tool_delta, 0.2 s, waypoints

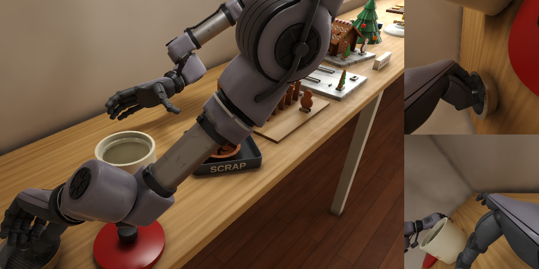R -151 404 691, -6 28 -96, -100 0 6, 96, tips 15 -38 107, 29 132 105, 5 134 106, -19 133 102, -45 125 81. L -299 465 351, -58 73 -35, 52 0 -85, 13, tips 15 -31 125, 22 -60 126, 5 -58 125, -11 -54 122, -30 -54 110. Base. Camera 1321, 0 56 83, 100 1 0

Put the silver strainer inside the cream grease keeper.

R500500500t500500500i500500500m500500500r500500500l500500500 L475499471500500500487t501489497i499507498m500501499r500500500l500499500 B500500500
